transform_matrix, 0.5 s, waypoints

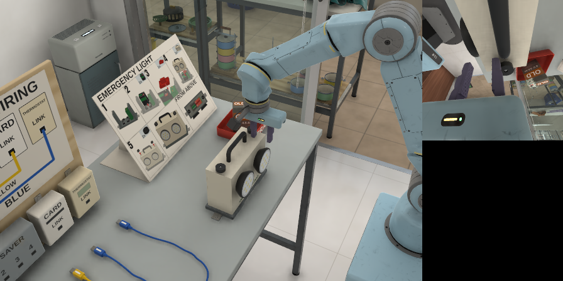R 520 34 164, 0 0 -100, 100 0 0, 36. Camera 115 893 928, 42 -65 -64, -86 -51 -4
matrix: 0.003 1.000 -0.002 0.520 1.000 -0.003 0.004 0.034 0.004 -0.002 -1.000 0.164; gripper: 0.036

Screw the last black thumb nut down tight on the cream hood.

matrix: 0.000 1.000 0.005 0.548 1.000 0.000 0.005 0.032 0.005 0.005 -1.000 0.164
